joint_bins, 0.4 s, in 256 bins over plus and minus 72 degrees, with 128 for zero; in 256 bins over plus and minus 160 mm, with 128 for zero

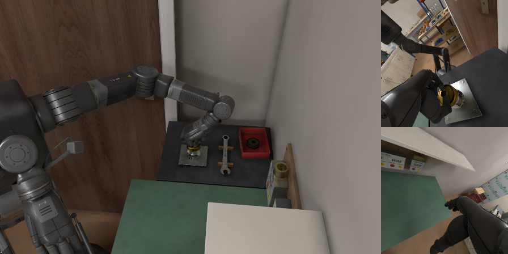R joints 117 6 -88 95 -100 91 -92, 428 82 377, 0 0 -100, 100 0 0, 96, tips 15 -12 123, 21 106 124, 4 106 125, -13 107 122, -28 104 102. L joints -51 68 48 71 94 -114 -154, 95 641 74, -1 -1 -100, 51 86 -1, 6, tips 18 -32 106, 18 -61 108, 7 -45 63, -10 -43 56, -22 -42 51. Torso joints 364. Base. Camera 884 71 1059, -60 42 -68, 57 82 0

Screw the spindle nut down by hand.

128 128 128 128 128 128 128 255 128 128 128 128 128 128 128 128 128 128 128 128 128 128 128 133 114 144 123 137 136 177 38 128 134 129 127 122 128 128 129 130 128 129 130 128 129 130 128 128 128 128
